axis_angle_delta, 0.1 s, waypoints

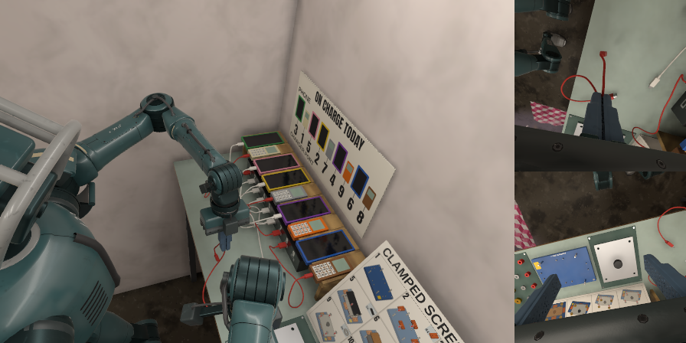R 362 -206 268, 0 0 -100, 0 100 0, 110. L 408 85 142, -2 -14 -99, 99 10 -4, 1. Base. Camera 257 -405 866, 30 68 -67, 94 -33 9

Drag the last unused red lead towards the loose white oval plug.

right position: 0.0 0.0 0.0
left position: 0.0 2.1 -1.4; rotation: 0.45 -0.24 -0.86 1.7; gripper: 0.0
base: 0.0 0.0 0.0
